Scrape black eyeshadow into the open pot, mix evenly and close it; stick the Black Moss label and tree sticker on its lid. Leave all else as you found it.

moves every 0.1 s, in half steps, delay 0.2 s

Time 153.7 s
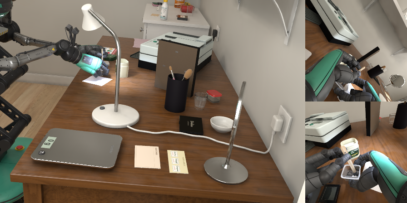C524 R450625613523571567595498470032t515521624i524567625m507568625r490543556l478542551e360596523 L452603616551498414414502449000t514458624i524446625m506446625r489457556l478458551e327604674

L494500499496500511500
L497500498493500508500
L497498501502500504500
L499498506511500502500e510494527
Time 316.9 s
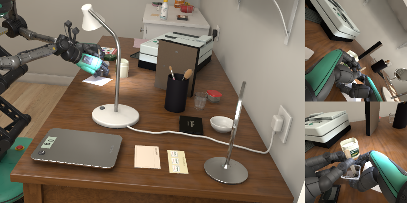C524 R450625613523571567595499469032t515521624i524567625m507568625r490543556l478542551e363594521 L448604614548509413413499451000t514459624i523447625m506446625r489457556l478458551e332600688

L491500495498500503500e499496509
L494500490
L502502489497500501500
L507502492497500498500
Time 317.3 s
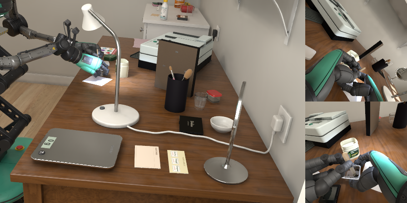C524 R450625613523571567595499469032t515521624i524567625m507568625r490543556l478542551e363594521 L447604614548510413413497451000t514459624i523448625m506446625r489457556l478458551e332599690

L509502501500500496500i499505497m499511494
L507500508
L505500512504500500500
L497500510503500502500
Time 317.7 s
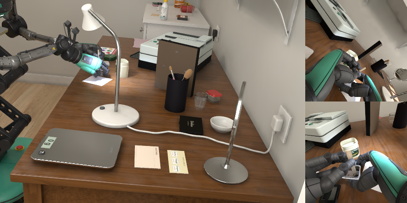C524 R450625613523571567595499469032t515521624i524567625m507568625r490543556l478542551e363594521 L448604613548509413413498451000t514459624i523447625m505446625r489457556l478458551e332600688

L491500504502500504500t502484494i499506498m501509495
L490500497498500503500
L494500490496500502500
L501500491497500501500m499511494
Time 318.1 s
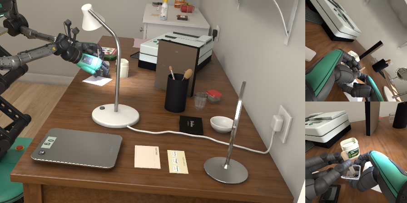C524 R450625613523571567595499469032t515521624i524567625m507568625r490543556l478542551e363594521 L447604615548511413413498451000t514459624i524447625m506446625r489457556l478458551e332599691

L506500494499500497500
L509498501
L508494507502500497500
L505494507
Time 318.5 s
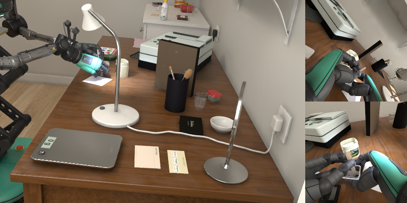C524 R450625613523571567595499469032t515521624i524567625m507568625r490543556l478542551e363593521 L448604613548509413413497451000t515459624i524447625m508446625r489457556l478458551e332600689

hold
hold
hold
hold
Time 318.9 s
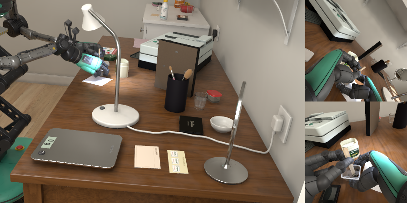C524 R450625613523571567595499469032t515521624i524567625m507568625r490543556l478542551e363593521 L448604614548510413413499451000t515459624i524447625m508447624r489457556l478458551e332600689

hold
hold
hold
hold
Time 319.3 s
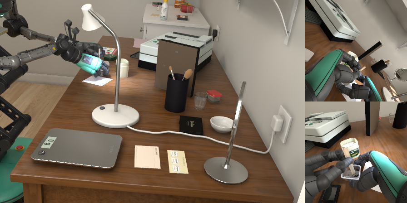C524 R450625613523571567595499469032t515521624i524567625m507568625r490543556l478542551e363593521 L448604614548510413413499451000t515459624i524447625m507447624r489457556l478458551e332600689

hold
hold
hold
hold
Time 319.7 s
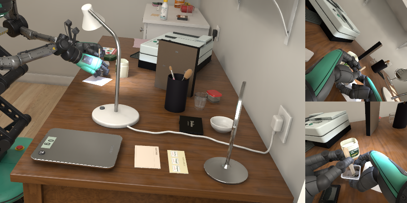C524 R450625613523571567595499469032t515521624i524567625m507568625r490543556l478542551e363593521 L448604614548510413413499451000t515459624i524447625m507447624r489457556l478458551e332600689

hold
hold
Lt502483493m498509495
hold
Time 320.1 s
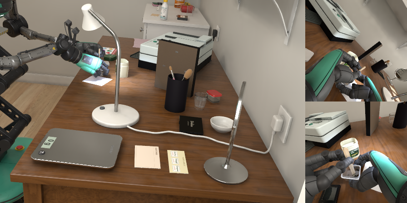C524 R450625613523571567595499469032t515521624i524567625m507568625r490543556l478542551e363593521 L448604614548510413413499451000t515459624i524447625m507447624r489457556l478458551e332600689

hold
hold
hold
hold
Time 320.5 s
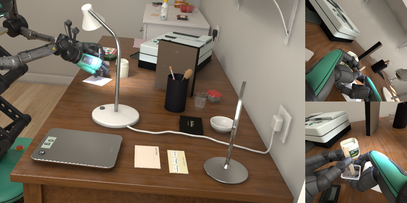C524 R450625613523571567595499469032t515521624i524567625m507568625r490543556l478542551e363593521 L448604614548510413413499451000t515458624i524446625m507447624r489457556l478458551e332600689

hold
hold
hold
hold
